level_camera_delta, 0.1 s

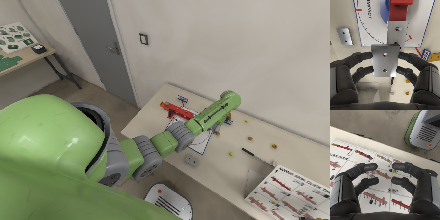R 588 676 -83, -1 100 0, -98 -1 21, 28, tips 18 -22 130, 18 22 130, -18 22 130, -18 -22 130. L 308 679 387, 0 100 0, 54 0 84, 50, tips 18 33 137, 18 -32 134, -18 -32 134, -18 33 135. Base. Camera 870, 0 79 61, 100 0 0

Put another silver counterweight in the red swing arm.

R500500500500500500501t500500500i500501500m500500500r500500500 L499490533501498500485t500482493i500526490m500526490r500473489 B500500500
